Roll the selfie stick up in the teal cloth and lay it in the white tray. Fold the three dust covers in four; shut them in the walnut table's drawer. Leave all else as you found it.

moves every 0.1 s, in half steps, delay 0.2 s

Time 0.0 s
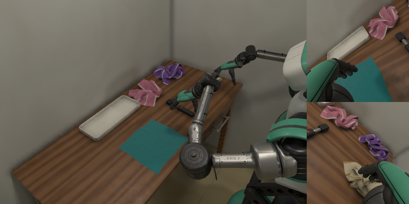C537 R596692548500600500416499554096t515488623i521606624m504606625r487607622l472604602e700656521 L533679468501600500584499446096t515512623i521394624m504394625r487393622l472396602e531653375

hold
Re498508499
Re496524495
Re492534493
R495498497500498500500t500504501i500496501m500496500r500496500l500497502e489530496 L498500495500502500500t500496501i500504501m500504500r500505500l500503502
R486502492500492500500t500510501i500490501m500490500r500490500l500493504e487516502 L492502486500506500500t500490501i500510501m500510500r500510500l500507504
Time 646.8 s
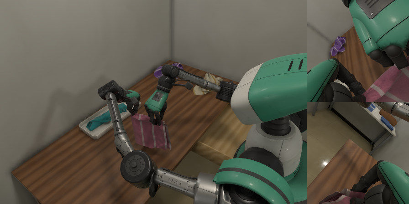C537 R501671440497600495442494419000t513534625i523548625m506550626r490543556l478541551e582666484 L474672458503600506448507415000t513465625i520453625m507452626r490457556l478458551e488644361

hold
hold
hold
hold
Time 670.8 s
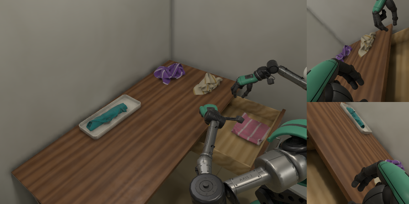C537 R611698519487599503402486516026t515526625i524567626m506568626r490541566l479539560e714684489 L561692463502595530493530405026t515474625i524433625m506433625r490460566l479461560e535651344

B500500518
B500500536
B500500551
B500500558
B500500558
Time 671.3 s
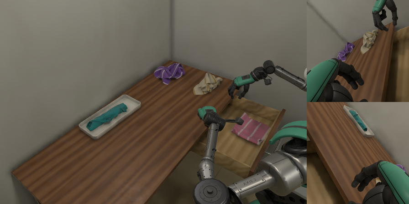C537 R604698517486599502401486510026t515526625i524567626m506567626r490541566l479539560e708684492 L557692458500595530499530405026t515474625i524433625m506433625r490460566l479461560e538651337

B500500551
B500500538
B500500520
hold
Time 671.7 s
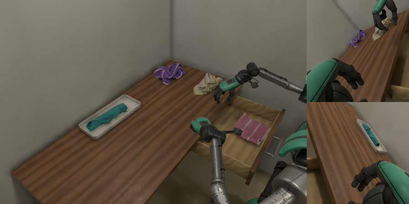C537 R583698506486599500401487493026t515526625i524567626m506567626r490541566l479539560e691684499 L547692440495595530515530406026t515474625i524433625m506433625r490460566l479461560e549651318

hold
hold
hold
hold
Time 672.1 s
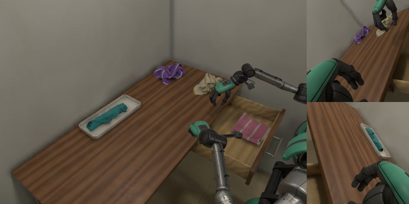C537 R579698504486599499401486490026t515526625i524567626m506567626r490541566l479539560e687684501 L546692436494595530518530406026t515474625i524433625m506433625r490460566l479461560e551651314

R497502514500506500500t500497500i500503500m500503500
R490504534500514500500t500496500i500504500m500504500
R485506551499522497500
R480506564499528497500
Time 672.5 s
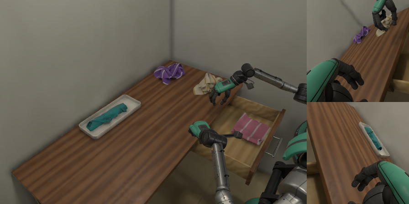C537 R579698506487599500401487493029t515525625i524568626m506569626r490541566l479539560e687684501 L546692436494595530518530406026t515474625i524433625m506433625r490460566l479461560e551651314

R478508572499532497500
R477508574499534497500
R478508575499534497500
R477508577502534497500
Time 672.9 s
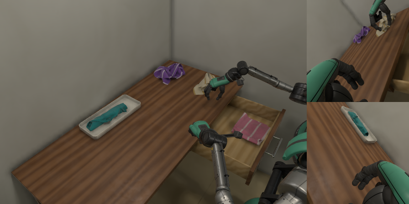C537 R575700520489599501402489514034t515523625i524571626m506571626r490541566l479539560e682684501 L546692436494595530518530406026t515474625i524433625m506433625r490460566l479461560e551651314

R477510577502534497500
R477510577501534498500
R478510575499534497500
R478512575499532497500
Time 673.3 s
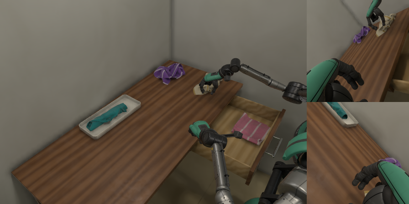C537 R570702537492600503408491539034t515523625i524571626m506571626r490541566l479539560e673683502 L546692436494595530518530406026t515474625i524433625m506433625r490460566l479461560e551651314

R481518574500528496500
R485526572500524496500
R487532568500520496500
R489536565497518496500
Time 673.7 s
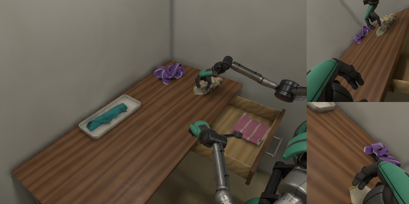C537 R566706554496600502419495558034t515523625i524571626m506571626r490541566l479539560e663680503 L546692436494595530518530406026t515474625i524433625m506433625r490460566l479461560e551651314

R493538553497514496500
R495536538499510497500
R497530521
R500524509
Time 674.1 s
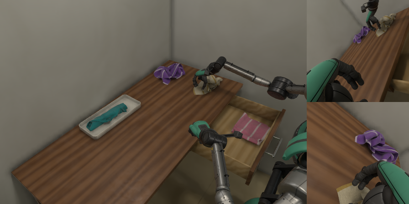C537 R564714566499600500427499568034t515523625i524571626m506571626r490541566l479539560e653675503 L546692436494595530518530406026t515474625i524433625m506433625r490460566l479461560e551651314

R501516503
R500508500
hold
hold
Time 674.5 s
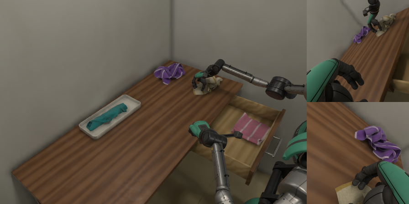C537 R564718568499600500427499569034t515523625i524571626m506571626r490541566l479539560e650675502 L546692436494595530518530406026t515474625i524433625m506433625r490460566l479461560e551651314

hold
R501502503
R499506502
R496510503500498500500
R498512503
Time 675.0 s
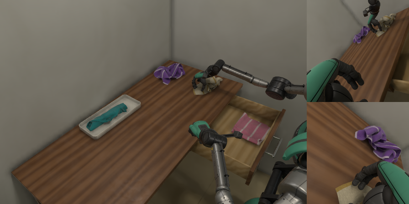C537 R564719569499600501427499569034t515523625i524571626m506571626r490541566l479539560e650675502 L546692436494595530518530406026t515474625i524433625m506433625r490460566l479461560e551651314

R498510503
R499508502500498500500
R499504502
hold
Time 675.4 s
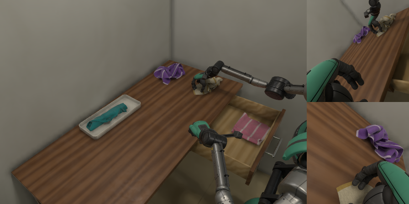C537 R563721569499600500427499568034t515523625i524571626m506571626r490541566l479539560e649675502 L546692436494595530518530406026t515474625i524433625m506433625r490460566l479461560e551651314

hold
R500500500
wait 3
R500500500
R500504500
R500506500
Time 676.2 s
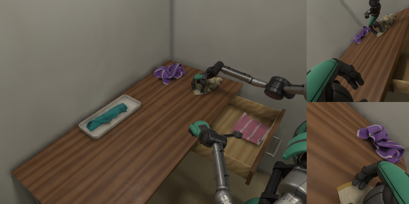C537 R563722570499600501426499568034t515523625i524571626m506571626r490541566l479539560e648674501 L546692436494595530518530406026t515474625i524433625m506433625r490460566l479461560e551651314

R501506498
R501506498
R502506501
R500506500
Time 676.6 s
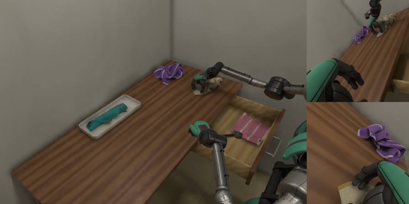C537 R563723569499600501426499568034t515523625i524571626m506571626r490541566l479539560e648675501 L546692436494595530518530406026t515474625i524433625m506433625r490460566l479461560e551651314

R500506500
R500508500
Ri499501499m500500499
hold
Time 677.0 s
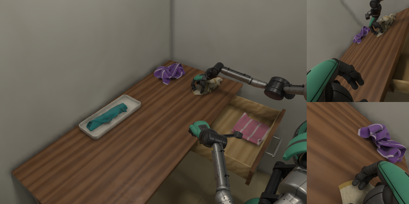C537 R563724569499600501426499568034t515522625i524571626m506571626r490541566l479539560e648675501 L546692436494595530518530406026t515474625i524433625m506433625r490460566l479461560e551651314

hold
R502508501
Rm500500501
hold
Ri501500501
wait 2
R502508501499500497500
R500508500497500496500m500501500
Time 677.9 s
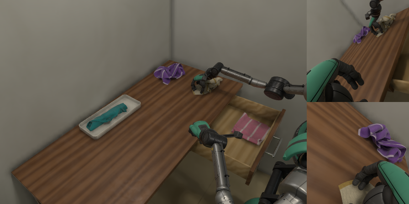C537 R563724569499600501426499568034t515522624i524572626m506571625r490541566l479539560e647674501 L546692436494595530518530406026t515474625i524433625m506433625r490460566l479461560e551651314

hold
R503510499
R503510499
Rm500501500
hold
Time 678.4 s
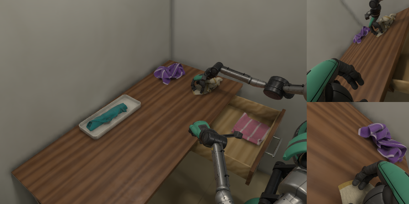C537 R563724570500600500426500568034t515522625i524571626m506571625r490541566l479539560e647674501 L546692436494595530518530406026t515474625i524433625m506433625r490460566l479461560e551651315

Ri499500500
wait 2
Rt500506500i500495500m500495500
hold
Ri500495500m500495500
R503512499t500505500i500495500m500495500
Rt500505500i500495500m500495500
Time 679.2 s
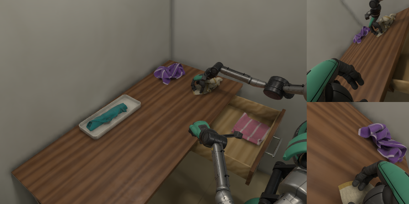C537 R563724570500600500426500568027t515526625i523568626m506568625r490541566l479539560e647674501 L546692436494595530518530406026t515474625i524433625m506433625r490460566l479461560e551651314

Rt500505500i500495500m500495500
Rt500506500i500495500m500495500
Rt500506500i500495500m500495500
Rt500506500i500494500m500495500
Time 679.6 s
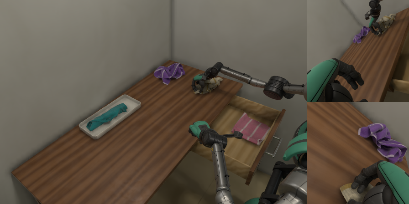C537 R563724570500600500426500568017t515530625i523563626m506562625r490541566l479539560e646674501 L546692436494595530518530406026t515474625i524433625m506433625r490460566l479461560e551651314

R503510499t500507500i500494500m500495500
Rt500507500i500494500m500495500
Rt500507499i500494500m500494500
R502512501t500509499i500494499m500494500
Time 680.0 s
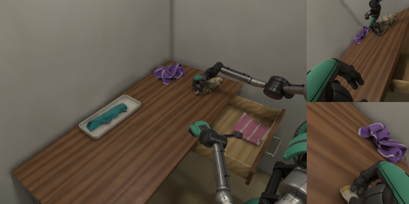C537 R563724569500600500426500568006t515536625i524556626m506556626r490541566l479539560e646674501 L546692436494595530518530406026t515474625i524433625m506433625r490460566l479461560e551651314

Ri500494498m500494499
Rt501507498i499496499m500496499
R501512498t502518492i498492497m499491495r500500498l500501498
Rt503528487i496488495m498486492r500500497l500500497
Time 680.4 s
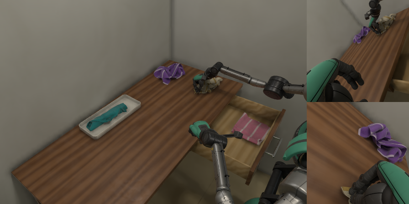C537 R563724570500600500426500568000t514540626i524549625m507552626r490541566l479539560e646673501 L546692436494595530518530406026t515474625i524433625m506433625r490460566l479461560e551651314

Rt504531485i496488494m498485491l501500497
R503510499r500500497l501500497
Rr500500497
Rl500500498
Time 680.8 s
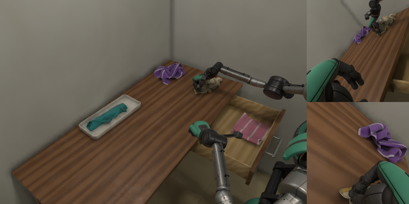C537 R563724570500600500426500568000t514541625i523545624m507552626r490541563l479539557e646673501 L546692436494595530518530406026t515474625i524433625m506433625r490460566l479461560e551651315

Rr500500497l500500498
R502512501l500500498
Rr500501497l500501498
Rl500501498
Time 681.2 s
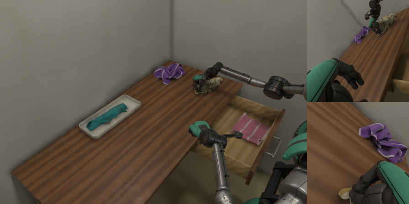C537 R563724570500600500426500568000t513542625i522545624m506551625r490540560l479539554e646673501 L546692436494595530518530406026t515474625i524433625m506433625r490460566l479461560e551651314

hold
Rr499501498l500501499
R502510501
Rr499501499l500501499
Rr500501499
R502512501
hold
R502510501
hold
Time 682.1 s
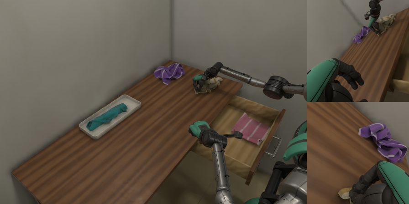C537 R562724570500600500426500568000t513542625i522545624m506551625r490543556l478542551e646673501 L546692436494595530518530406026t515474625i524433625m506433625r490460566l479461560e551651314

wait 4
R502512501
hold
hold
R501504498
R498498495
R496486491
R495474488
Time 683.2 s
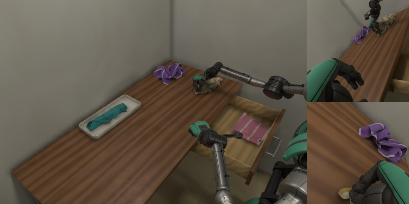C537 R562724569500600500426501568000t513542625i522545624m506551625r490543556l478542551e646673501 L546692436494595530518530406026t515474625i524433625m506433625r490460566l479461560e551651314

R496468486
R496468486
R495472488
R496476491
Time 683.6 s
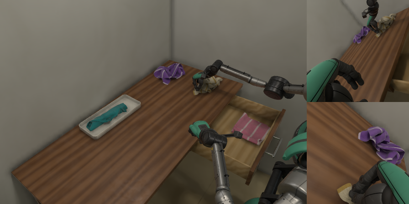C537 R561719567501600500426501568000t513542625i522545624m506551625r490543556l478542551e647674501 L546692436494595530518530406026t515474625i524433625m506433625r490460566l479461560e551651315

R498484495
R499492497
hold
hold
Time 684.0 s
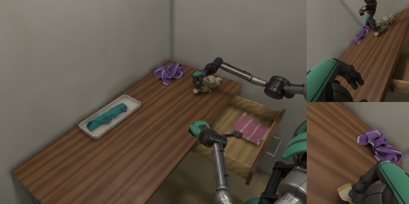C537 R561714565501600500426501568000t513542625i522545624m506551625r490543556l478542551e648674502 L546692436494595530518530406026t515474625i524433625m506433625r490460566l479461560e551651314

hold
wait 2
R501484498501500503500 L499498502502496497500t500502500i500498500m500498500
R500466496501498507500 L497498505507492492500
R501448494501496510500 L496496507510486490500
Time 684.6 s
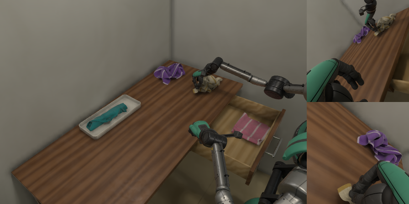C537 R561714565500600499426501568000t513542625i522545624m506551625r490543556l478542551e648674502 L546692436494595530518530407026t515474625i524433625m506433625r490460566l479461560e551651314

R502434492502496513500 L493494508512482486500
R504426493503496515500 L492492509514480483500
R502424492502494517500 L494494510514480483500
R502424492500494516500 L494496510516480484500
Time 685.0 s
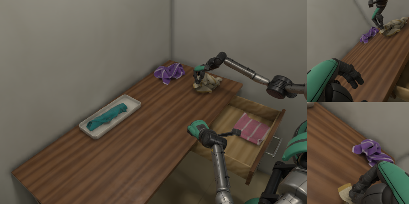C537 R561702564492600501425493566000t513542625i522545624m506551625r490543556l478542551e651674503 L545691438499593537532535412030t515476625i524431625m506431625r490460566l479461560e552652314

R500422491500494516500 L493494512516478484500
R500422488503494515500 L493494512515478481500
R499426481503494515500 L494494510515478481500
R497430473501494514500 L492494509516478484500
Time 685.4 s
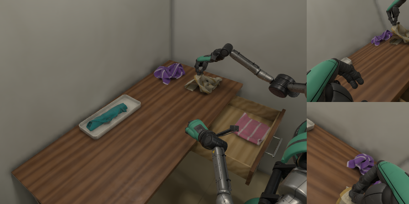C537 R560685562480598502424483562000t513542625i522545624m506551625r490543556l478542551e655673505 L543690441504588547550539423030t515476625i524431625m506431625r490460566l479461560e552654314

R495430468502494513500 L494494510516480484500
R493430464502496513500 L494496510514480483500
R492432461502496513500 L494496510514478483500
R492432461505494512500 L494494510515478481500
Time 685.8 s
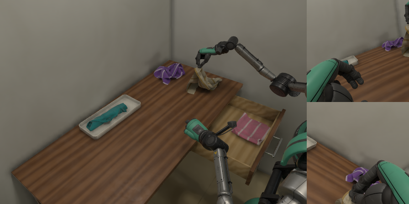C537 R559669556469595503423474559000t513542625i522545624m506551625r490543556l478542551e657673506 L542689444508581558567539437030t515476625i524431625m506431625r490460566l479461560e553659315

R492432461505494512500 L494494510515478481500
R492434461502494513500 L493496512516478484500
R492434461502494513500e495488504 L495496513516480484500
R492432461502494513500 L496496511514480483500e503526515
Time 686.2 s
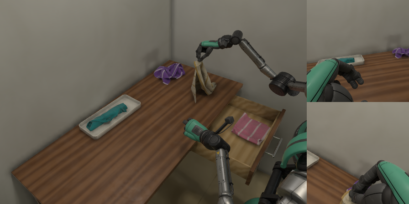C537 R557654547461592505424465555000t513542624i522545624m506551625r490543556l478542551e656671506 L541687447508573568581535453030t515476625i524431625m506431625r490460566l479461560e554664317

R494432462504496514500 L494494510514478483500e504526518
R492432461504496514500 L496496511514478483500e505530519
R491434458502494513500 L496496511514480483500
R490436457503494511500 L496496511514480483500
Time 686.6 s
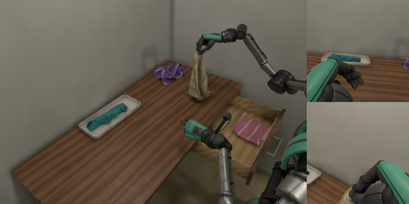C537 R555639539452587505426456551000t513542624i522545624m506551625r490543556l478542551e654669507 L539686450505564577591528471030t515476625i524431625m506431625r490460566l479461560e555670320

R489438455505496512500 L496494511516478484500
R485440450504496514500 L495494513516478484500
R484444447503496511500 L495494513514478483500
R484446447503498511500 L496496511515480481500
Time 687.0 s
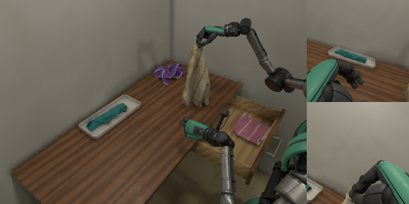C537 R552625529444582506429448547000t513543624i522545624m506551625r490543556l478542551e649665507 L538685453500554584598518489030t515476625i524431625m506431625r490460566l479461560e557678325

R484448447503498511500 L496496511514480483500
R485454453501498510500 L497496510512482486500
R488462464502498508500 L500496509510486490500
R492476477502498505500 L499498506506492494500
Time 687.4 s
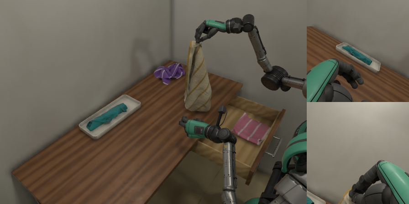C537 R548614518437577506432441545000t513543624i522545624m506551625r490543556l478542551e643662505 L537683456493546589600505505030t515476625i524431625m506431625r490460566l479461560e560685332

R497488489 L501498503502496497500
R500496496 L500498500501498498500
R501498498
hold
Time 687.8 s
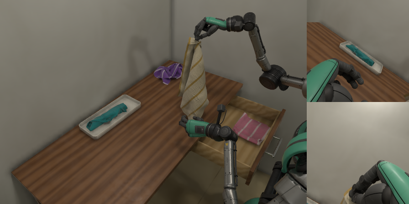C537 R547609514435575506434439544000t513543624i522545624m506551625r490543556l478542551e640660504 L536683457490542590599500511030t515476625i524431625m506431625r490460566l479461560e562689335

hold
hold
hold
hold
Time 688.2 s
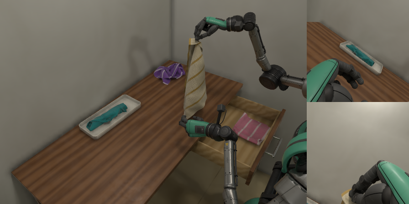C537 R547609514435575506434439544000t513543624i522545624m506551625r490543556l478542551e640659504 L536683457490542590599500511030t515476625i524431625m506431625r490460566l479461560e562689336

hold
hold
hold
hold
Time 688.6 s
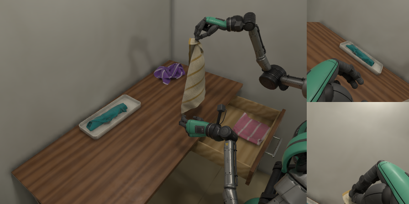C537 R547609514435575506434439544000t513543624i522545624m506551625r490543556l478542551e640660504 L536683457490542590599500511030t515476625i524431625m506431625r490460566l479461560e562689336

hold
hold
hold
hold
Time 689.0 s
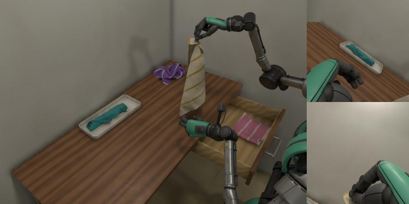C537 R547609514435575506434439544000t513543624i522545624m506551625r490543556l478542551e640660504 L536683457490542590599500511030t515476625i524431625m506431625r490460566l479461560e562689336

hold
hold
hold
hold
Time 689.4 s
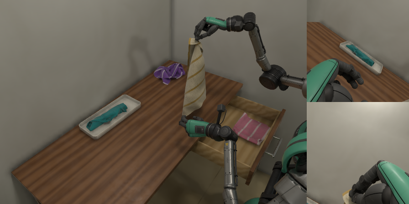C537 R547609514435575506434439544000t513543624i522545624m506551625r490543556l478542551e640660504 L536683457490542590599500511030t515476625i524431625m506431625r490460566l479461560e562689336

hold
hold
hold
hold
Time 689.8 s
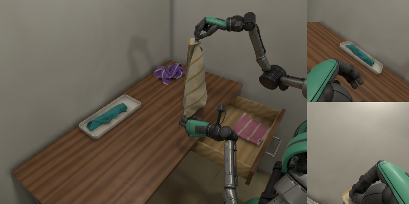C537 R547609514435575506434439544000t513543624i522545624m506551625r490543556l478542551e640660504 L536683457490542590599500511030t515476625i524431625m506431625r490460566l479461560e562689336

hold
hold
hold
hold
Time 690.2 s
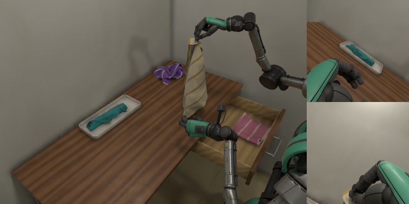C537 R547609514435575506434439544000t513543624i522545624m506551625r490543556l478542551e640660504 L536683457490542590599500511030t515476625i524431625m506431625r490460566l479461560e562689336

hold
hold
hold
hold
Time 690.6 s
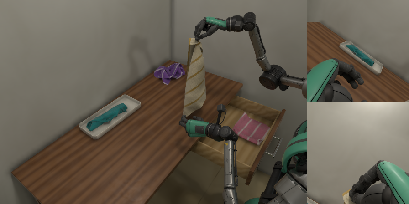C537 R547609514435575506434439544000t513543624i522545624m506551625r490543556l478542551e640660504 L536683457490542590599500511030t515476625i524431625m506431625r490460566l479461560e562689336

hold
hold
hold
hold
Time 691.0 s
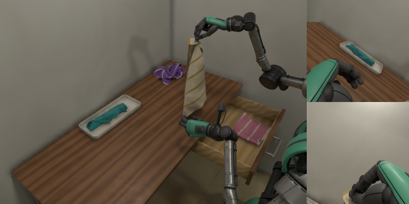C537 R547609514435575506434439544000t513543624i522545624m506551625r490543556l478542551e640660504 L536683457490542590599500511030t515476625i524431625m506431625r490460566l479461560e562689336

hold
hold
hold
hold
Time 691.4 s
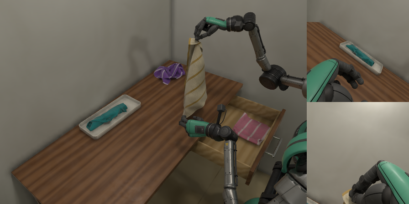C537 R547609514435575506434439544000t513543624i522545624m506551625r490543556l478542551e640660504 L536683457490542590599500511030t515476625i524431625m506431625r490460566l479461560e562689336

hold
R501498498502496501500
R504498497503490502500 L499500502502502501500
R506496497504482500500 L499500502502504501500
R508496493506476501500 L499500502503504499500
